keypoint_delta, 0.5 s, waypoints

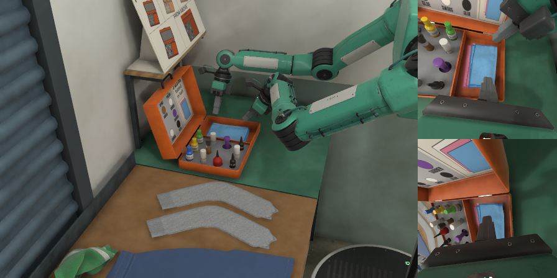R 3 906 1560, -21 92 -32, 26 37 89, 0. L 119 903 1500, -54 80 28, 38 -7 92, 0. Base. Camera 999, -2 55 83, 100 3 0

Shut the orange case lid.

R503498505498500500499500500 L493461472486494491475485481 B500500500
